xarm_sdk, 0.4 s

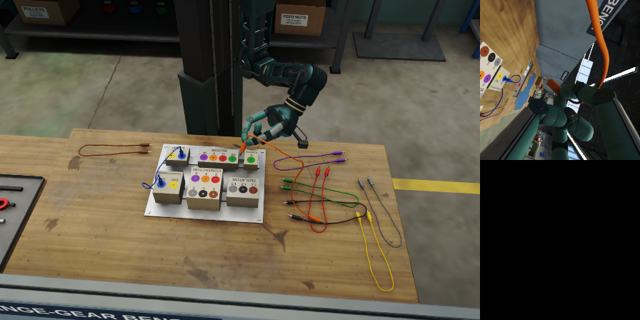R 233 -271 1116, -29 -95 -14, -19 -8 98, 16, tips 0 30 105, 8 5 148, -8 5 149. Base. Camera 621 -827 1866, -38 51 -77, 80 60 0
arm.set_servo_cartesian([232.9, -271.0, 1115.8, 98.1, -9.1, -18.5])
arm.set_gripper_position(91)
arm.move_thumb(0.0, 29.6, 104.6)
arm.move_index(8.2, 4.7, 148.2)
arm.move_middle(-8.3, 4.8, 148.6)
base.move(0.0, 0.0, 0.0)

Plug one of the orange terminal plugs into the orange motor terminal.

arm.set_servo_cartesian([142.8, -262.7, 1047.4, 114.2, -10.1, -46.0])
arm.set_gripper_position(5)
arm.move_index(1.3, 1.1, 144.4)
arm.move_middle(-1.2, 1.0, 144.5)
base.move(-0.1, 0.0, 0.0)
